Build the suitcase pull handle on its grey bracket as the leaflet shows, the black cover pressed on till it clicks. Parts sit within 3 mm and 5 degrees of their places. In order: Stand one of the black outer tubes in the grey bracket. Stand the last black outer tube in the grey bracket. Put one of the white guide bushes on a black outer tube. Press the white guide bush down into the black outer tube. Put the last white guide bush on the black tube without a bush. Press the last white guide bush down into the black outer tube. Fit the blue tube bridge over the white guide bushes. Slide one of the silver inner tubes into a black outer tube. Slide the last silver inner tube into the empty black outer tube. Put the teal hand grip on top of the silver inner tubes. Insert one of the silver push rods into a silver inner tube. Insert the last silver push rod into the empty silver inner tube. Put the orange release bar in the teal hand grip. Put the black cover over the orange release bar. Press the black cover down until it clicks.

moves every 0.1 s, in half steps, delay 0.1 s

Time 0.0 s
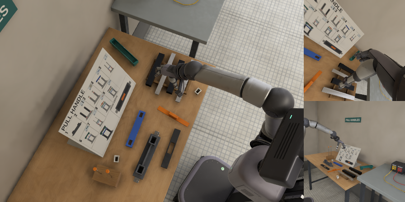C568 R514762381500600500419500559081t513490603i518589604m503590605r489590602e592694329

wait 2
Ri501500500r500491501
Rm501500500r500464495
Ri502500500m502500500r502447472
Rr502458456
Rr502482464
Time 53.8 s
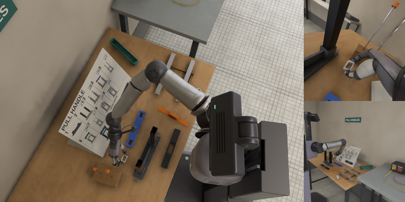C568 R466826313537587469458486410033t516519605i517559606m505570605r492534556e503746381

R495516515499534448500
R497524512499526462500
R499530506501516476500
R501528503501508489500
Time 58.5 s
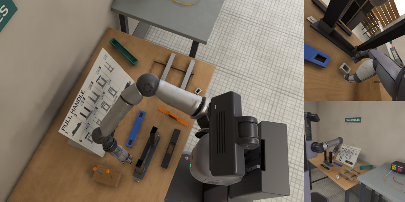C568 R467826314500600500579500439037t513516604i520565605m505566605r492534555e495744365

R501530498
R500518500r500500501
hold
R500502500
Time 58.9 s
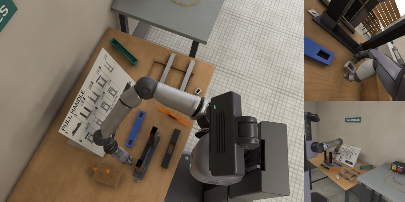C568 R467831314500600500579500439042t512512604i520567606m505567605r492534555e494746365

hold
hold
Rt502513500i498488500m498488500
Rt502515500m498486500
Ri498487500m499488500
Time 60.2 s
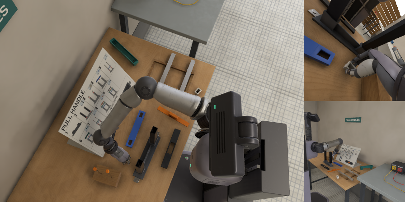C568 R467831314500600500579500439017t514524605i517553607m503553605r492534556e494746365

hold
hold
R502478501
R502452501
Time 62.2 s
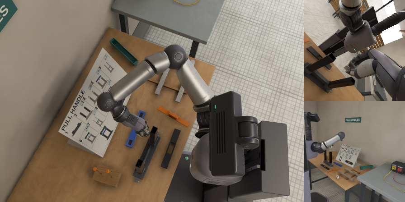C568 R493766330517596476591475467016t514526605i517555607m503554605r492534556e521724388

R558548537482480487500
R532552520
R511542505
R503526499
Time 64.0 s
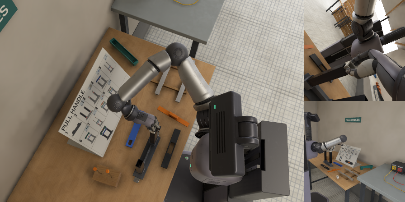C568 R500779335527593474592467477016t514526605i517555607m503554605r492534556e522731393

R500502504510502507500
R503500499520504514500
R506500492530504521500
R507500490532504525500
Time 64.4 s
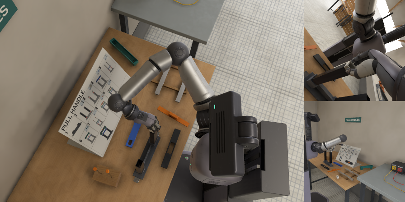C568 R500779336520596483593476473016t514526605i517555607m503554605r492534556e523728392

R508502488534504526500
R508504488532502525500
R507504490525502517500
R504504491
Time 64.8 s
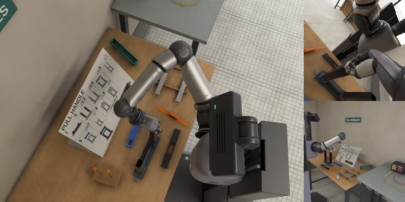C568 R501779335506600501595494468016t514526605i517555607m503554605r492534556e525722389

R501506494
R502506496
R502506496
hold
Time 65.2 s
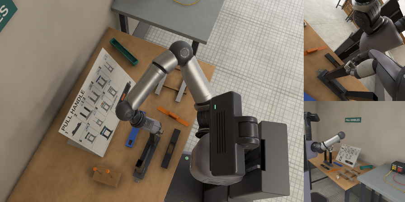C568 R501780334505600503595496468016t514526605i517555607m503554605r492534556e525722389

hold
Rt497493500i500504500m500507500r500496504
Rt495480499i500520500m500515500r500500508
Rt493469500m499521503r499504512
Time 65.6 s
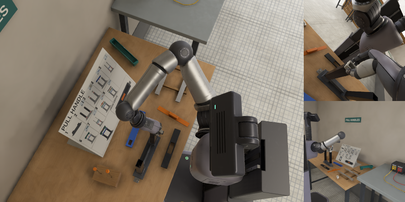C568 R501780334505600503595496468029t512520604i517561608m503561605r492531560e525722389

Rt494468497i501523498m500523502r499505513
Rt495470492i502523495m501523499r499507512
Ri502522493m501524496r500509512
Rt498490495i502517492m501523493r500511511
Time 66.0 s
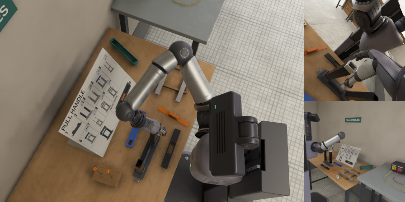C568 R501780334505600503595496468081t505482599i519592603m503591606r490540576e525722389

Ri501512494m500520493r500512510
Ri501510494m500515494r499514509
Ri501510493m500510496r499516508
Ri501508494r499517506
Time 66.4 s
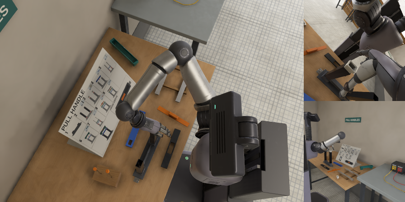C568 R501780334505600503595496468081t504478597i520603597m503613598r490557589e525722389

Rr499518504
Rr499517502
Rr499514502
Rr500510502
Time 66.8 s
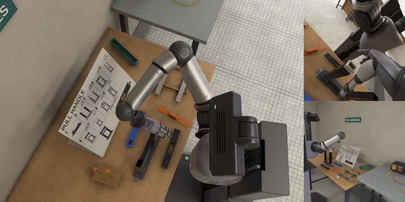C568 R501780334505600503595496468081t505479597i520606595m503615597r489579594e525722389

R501502498499500497500r500508502
R505506498493502488500r500507501
R510510498488504474500r500507501
R514514498482508460500r499507501
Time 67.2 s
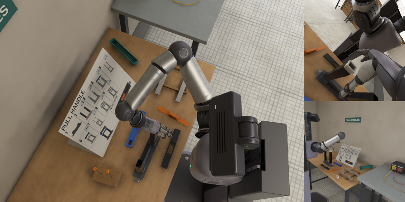C568 R502781334511599500594489467081t504479597i520606595m503615597r489589596e524723389

R519516498480508450500r499507500
R520518496477510447500r499507500
R520524496478510449500r500507499
R517534497483508458500r500507499
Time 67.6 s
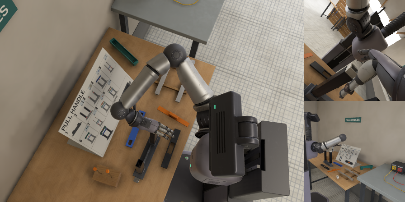C568 R506783333539591486584458466081t505479597i520606595m503615597r488598596e519730390

R512542497488506470500r500507498
R508546497493502483500r500507498
R504544497r499507497
R503538499
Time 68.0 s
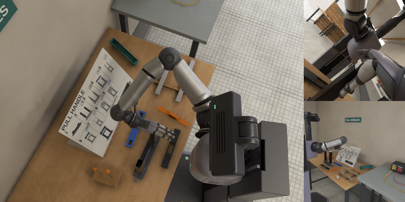C568 R508790332551583480577445467081t505478597i520607595m503615597r487608594e515736391

R500532500
R500528500
R500526500
R501530498
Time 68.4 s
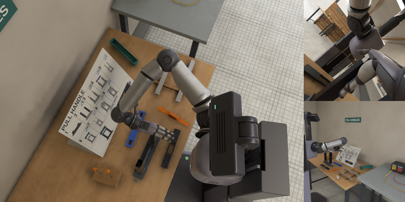C568 R508794332551584480577445467081t505479597i520607595m503615597r487610592e514738390

R502534501
R502532501
R502530501
hold
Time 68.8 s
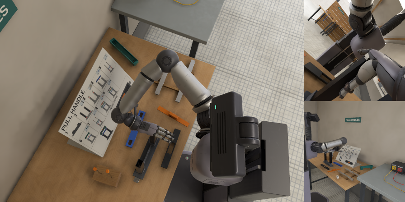C568 R508796332550585480578447467081t505479597i520607595m503615597r487610592e514739390

hold
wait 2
R504522502
R504526502
hold
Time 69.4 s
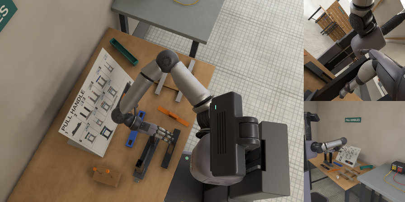C568 R508797332549585480578447467081t505479597i520607594m503615597r487610592e514739390

R502526501
hold
hold
R504526502
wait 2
R504506502
R504484502
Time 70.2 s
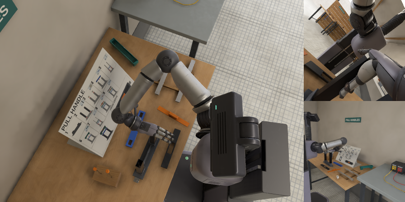C568 R508797332549585480578448467081t505479597i520608594m503615597r487610592e514739390

R504458502
R503432499501500498500
R496420498505500512500
R489422499513500528500
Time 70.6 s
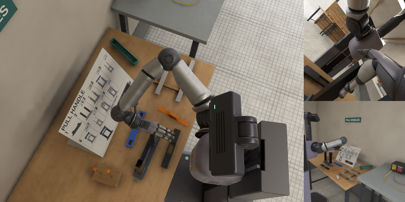C568 R508788333549585481578448466081t505479597i520608594m503615597r487610592e517735391

R484438501517500544500
R482452500519500552500
R482464500520500554500
R482470500519500552500
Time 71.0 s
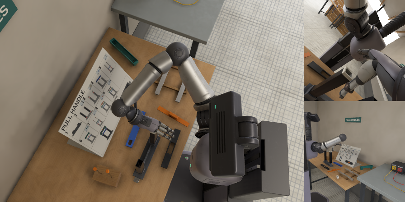C568 R504779333523597491589475462081t505479597i520608594m503615597r487610592e524726391

R485476499517500544500
R489482499513500533500
R494490499508500520500
R496496500
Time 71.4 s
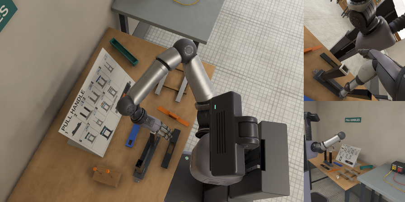C568 R501775334501600499592498461081t505479597i520608594m503615597r487610592e529721391

hold
hold
hold
hold
R503486508499504502500t508519508i499473512m502466508r502458509
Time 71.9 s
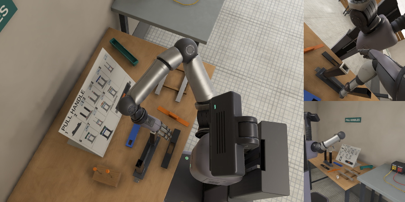C568 R501775334500600500592500461081t505479597i520608594m503615597r487610592e529721391

R506478519498508504500t508522508i499469512m502463508r504428488
R513492546496520509500t506519505r504434458
R521522570493530514500t503513501i500489500m501488500
R528550589492538516500i501492499m500488500r501494475
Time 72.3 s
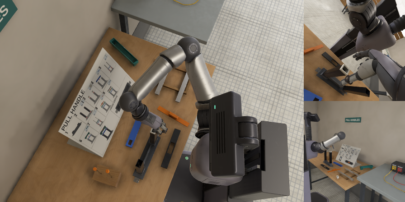C568 R502773338497600498589502455067t512499605i519578606m505579605r491535569e537725397

R533566596490540515500i500490500m500489500
R535576597492534512500t500505499i500495500m500495500
R538582596493528510500t500503500i500495500m500496500
R540586595496520505500t500504500m500498500
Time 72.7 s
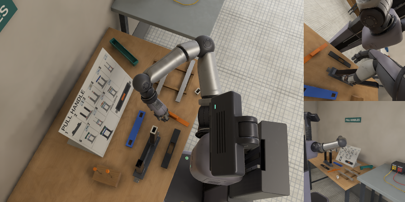C568 R507784355487599494577506436049t513507605i520569606m505569605r491533556e557749409

R544588593497516501500t500504500i500498500e591658495
R549586591t500506500i500497500m500497500e590626479
R557584588502506496500t501518498i499491499m500491498r500500498e592586471
R570578585503502495500t500501500i500501500m500501500r500501500e594556466
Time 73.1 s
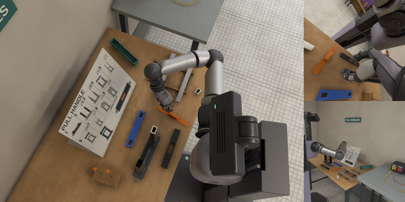C568 R515798371485599493570505429040t513513605i520565605m505565605r491533555e572774407

R581572581504502491500t499496500m500503500r500500501e595528464
R592562576504498491500r500500501e598500463
R601556571507496490500e596476462
R608550566508494488500e594458461
